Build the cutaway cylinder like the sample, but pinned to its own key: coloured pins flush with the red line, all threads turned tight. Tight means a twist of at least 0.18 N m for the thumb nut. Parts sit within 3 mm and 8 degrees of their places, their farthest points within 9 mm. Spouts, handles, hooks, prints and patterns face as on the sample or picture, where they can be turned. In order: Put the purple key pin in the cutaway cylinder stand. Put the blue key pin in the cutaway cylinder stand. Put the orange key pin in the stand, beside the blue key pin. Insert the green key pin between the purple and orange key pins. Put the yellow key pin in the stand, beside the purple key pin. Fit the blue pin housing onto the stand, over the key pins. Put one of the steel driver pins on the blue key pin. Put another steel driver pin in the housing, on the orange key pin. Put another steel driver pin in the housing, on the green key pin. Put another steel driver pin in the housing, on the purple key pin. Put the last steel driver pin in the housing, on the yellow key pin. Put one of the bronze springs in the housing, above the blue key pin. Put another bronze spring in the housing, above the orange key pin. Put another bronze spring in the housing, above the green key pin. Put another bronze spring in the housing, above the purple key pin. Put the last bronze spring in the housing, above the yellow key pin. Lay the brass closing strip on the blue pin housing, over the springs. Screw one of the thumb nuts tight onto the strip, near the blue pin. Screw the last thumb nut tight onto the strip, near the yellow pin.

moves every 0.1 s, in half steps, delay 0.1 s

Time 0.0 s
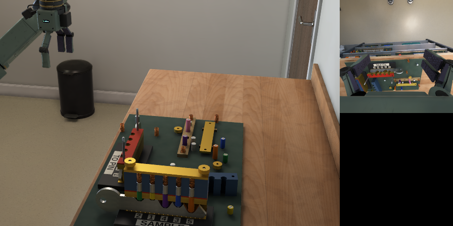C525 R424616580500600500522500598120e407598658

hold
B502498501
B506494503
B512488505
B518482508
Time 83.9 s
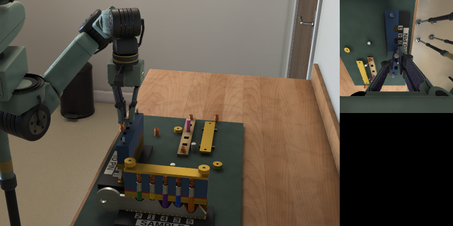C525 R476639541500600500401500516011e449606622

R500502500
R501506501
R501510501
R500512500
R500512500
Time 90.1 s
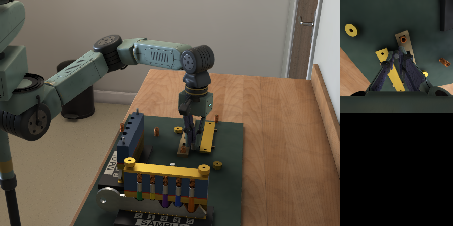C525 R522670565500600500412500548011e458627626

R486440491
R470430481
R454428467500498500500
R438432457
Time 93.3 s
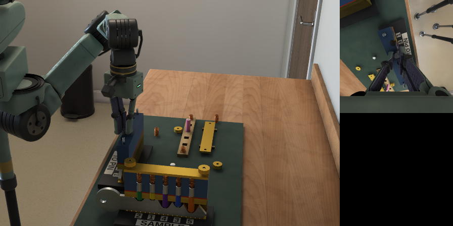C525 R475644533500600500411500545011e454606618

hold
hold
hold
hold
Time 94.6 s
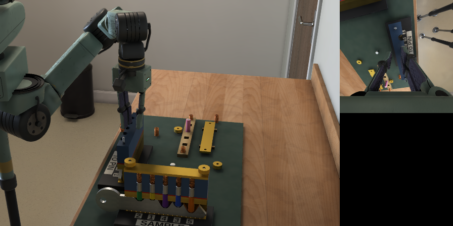C525 R480639534500600500407500536023e455605616

R586548510500478500500
R578562508499482499500
R568574503500486497500
R545576500
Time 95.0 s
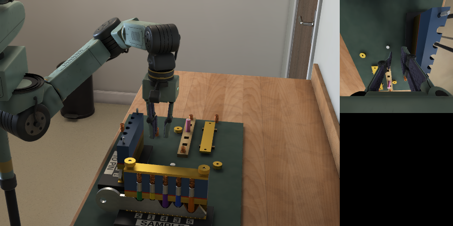C525 R499649536499600500402499519023e462611614

R527570499
R513556501
R504538504
R501524504
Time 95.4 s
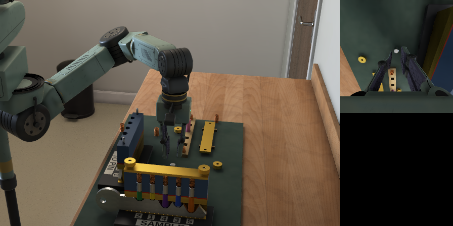C525 R506662536500600500401500516023e465617615

R499512504
R500506503
hold
hold
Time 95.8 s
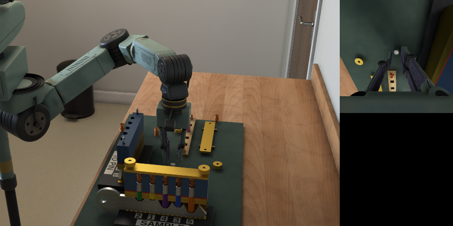C525 R506667537500600500401500516023e465619616

hold
R501506499
R501514499500498500500
R501520499
R501520499
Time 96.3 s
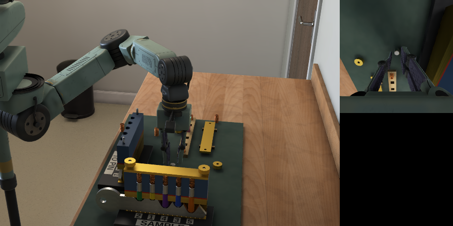C525 R507668537500600500401500515023e465619616

R499516499
R499512499
hold
hold
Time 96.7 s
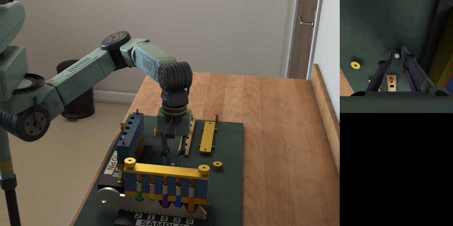C525 R507671536500600500401500515023e466621616

R500500500500500500486
hold
hold
hold
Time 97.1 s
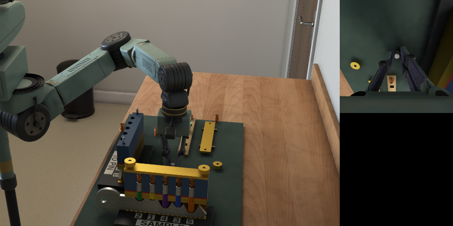C525 R507672536500600500401500515017e466621616

hold
hold
R500498500500500500496
R500486500
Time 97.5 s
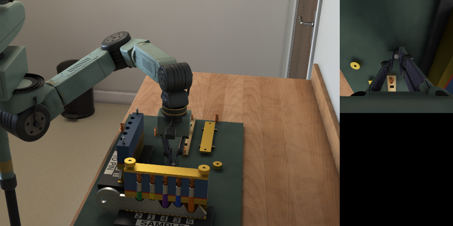C525 R507672536500600500401500515012e466621616

R499470501
R492446497
R483428494
R466416488
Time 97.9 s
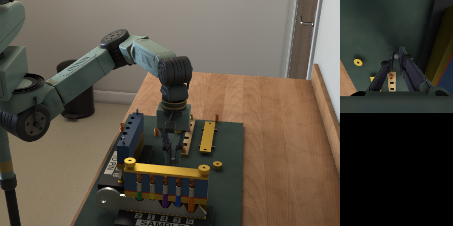C525 R506668536500600500401500515012e465618616

R449410483
R434416478
R424422474
R417434473
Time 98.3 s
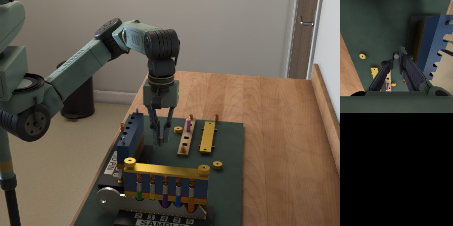C525 R498650534501600500401501515011e461609613

R417448473500500503500e501486487
R425466475e510498487
R438486480
R458504486
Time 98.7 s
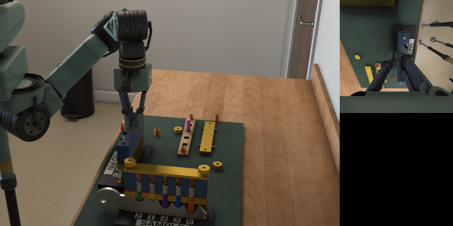C525 R480636528501600500401501515011e460604611

R479516493
R493518499
R499514499
R500506500
